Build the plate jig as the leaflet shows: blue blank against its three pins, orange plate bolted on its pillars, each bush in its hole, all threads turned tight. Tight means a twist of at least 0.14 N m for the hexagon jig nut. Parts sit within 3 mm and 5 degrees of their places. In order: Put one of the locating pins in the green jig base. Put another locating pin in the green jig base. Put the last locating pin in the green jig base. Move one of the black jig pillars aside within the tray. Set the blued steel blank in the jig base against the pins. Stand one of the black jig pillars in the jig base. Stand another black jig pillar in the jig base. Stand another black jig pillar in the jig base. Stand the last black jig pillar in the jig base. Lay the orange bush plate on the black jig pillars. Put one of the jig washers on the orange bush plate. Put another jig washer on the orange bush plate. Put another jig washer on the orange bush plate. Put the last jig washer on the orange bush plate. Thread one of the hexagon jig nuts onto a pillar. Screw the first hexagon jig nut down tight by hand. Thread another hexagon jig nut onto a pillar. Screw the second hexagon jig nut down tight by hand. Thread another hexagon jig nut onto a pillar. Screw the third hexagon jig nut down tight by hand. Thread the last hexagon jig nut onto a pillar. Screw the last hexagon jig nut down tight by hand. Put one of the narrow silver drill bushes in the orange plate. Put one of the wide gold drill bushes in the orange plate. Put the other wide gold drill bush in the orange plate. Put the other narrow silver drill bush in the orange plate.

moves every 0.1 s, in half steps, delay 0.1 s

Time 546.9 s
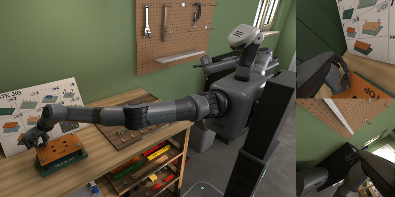C529 R617634603529593521527471592096t517487622i529606623m506607625r482607621e682579544 L373651410494600497599506515000t518466608i525443610m506455563r486458556e487593392

Lt501487493i499513491
Lt500495498i499505498
Lt500501500i500499500
Lt500502500
Lt500503500i500497500
Lt500504500i501494500m500501502r500501502
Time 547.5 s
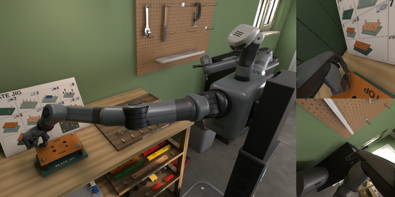C529 R617634603529593521527471592096t517487622i529606623m506607625r482607621e683579544 L373651411494600497599506514002t518467608i525442610m506455563r486458556e487593392

Lt500506500i501493499m500500506r500501505
Lt499504499m500499507r500501505
Lm500500506r500501506
Lm500500505r500501505
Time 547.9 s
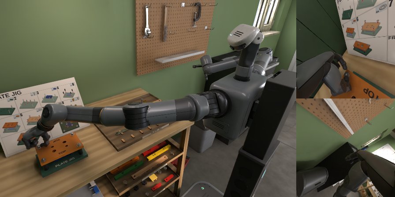C529 R617634603529593521527471592096t517487622i529606623m506607625r482607621e683579544 L372651411494600497599506514011t518472608i526435609m506455569r487459561e487593392

Lm500501504
Lr500500502
hold
Lm500500501r500500501
hold
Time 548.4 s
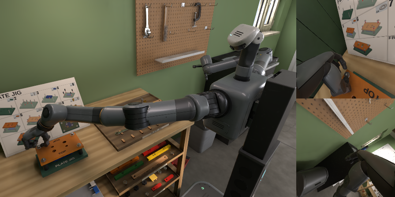C529 R617634603529593521527471592096t517487622i529606623m506607625r482607621e683579544 L372651411494600497599506514011t517473607i526435609m506456575r487460566e487593392

L500498500
L501488498
L501474498
L500460500
L500454500
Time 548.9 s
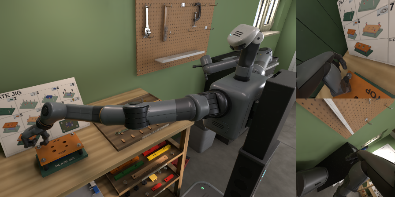C529 R617634603529593521527471592096t517487622i529606623m506607625r482607621e683579544 L373648410494600497599506514011t517473607i526435609m506456575r487460567e487592391

L502464501
L502478501
hold
hold
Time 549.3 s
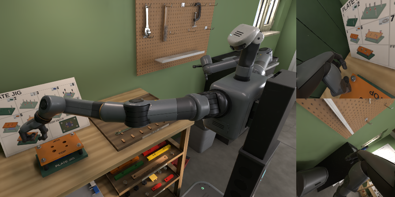C529 R617634603529593521527471592096t517487622i529606623m506607625r482607621e683579544 L373641411494600497599507514011t517473607i526435609m506456575r487460567e488590391

hold
Lt500500501i500499502
Lt500506508i501491510m500499511
Lt500519515i502476516m500490532
Lt500530513i503468511m500462545
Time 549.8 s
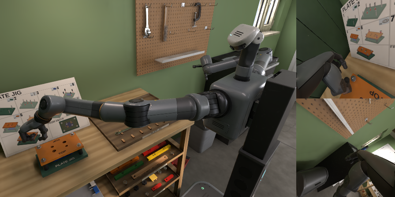C529 R617634603529593521527471592096t517487622i529606623m506607625r482607621e683579544 L373641411494600497599506514018t517477613i526428617m506456583r487460567e488590391

Lt500530506i502474503m500441535
Lt500520500m500449515
L500498500i501494499m500475501
Lt500505499i500497499m500491499
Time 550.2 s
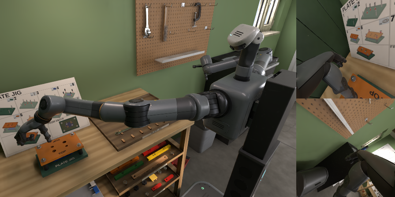C529 R617634603529593521527471592096t517487622i529606623m506607625r482607621e683579544 L373641411494600497599506514096t517510623i529396624m506398625r487460567e488590391

hold
hold
L511498512t500492502i500502501m500502500
L523496527t500488502i499507501m500508500
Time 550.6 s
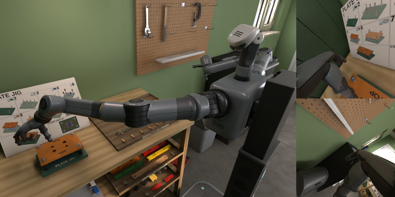C529 R617634603529593521527471592096t517487622i529606623m506607625r482607621e683579544 L373641411494600497599506515096t517513622i529396624m506393625r487460567e488590391

L536494543i499511500m500512500
L546498557500502500500t500490500i499510500m500512500
L555500568499510497500t500490500i499509499m500512500
L562502577499520497500t500489500i499511500m500512500
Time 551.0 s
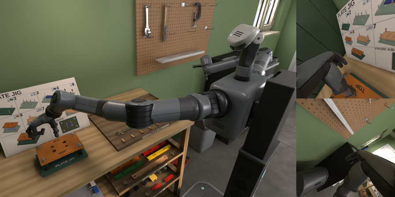C529 R617634603529593521527471592096t517487622i529606623m506607625r482607621e683579544 L381641421494600497599507513074t517498624i528409625m506407625r487460567e490586386

L564502581499524497500t500488500i499511500m500512500
L567504580501524498500t500489500i499512500m500512500e513478484
L567504580501524498500t500490500i499512500m500512500
L564502581499524497500t500491500i499505500m500505500
